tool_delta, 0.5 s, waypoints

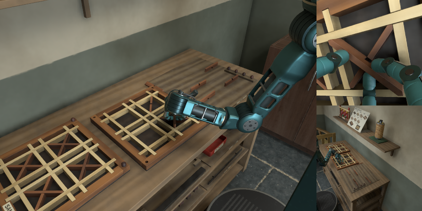R 69 693 846, 1 92 40, -4 40 -92, 27, tips 0 -40 153, 11 6 153, -11 6 153. Base. Camera 745, 0 60 80, 100 0 0

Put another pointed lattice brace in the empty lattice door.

R500504510500500500485t500500500i492495496m508495496 B500500500
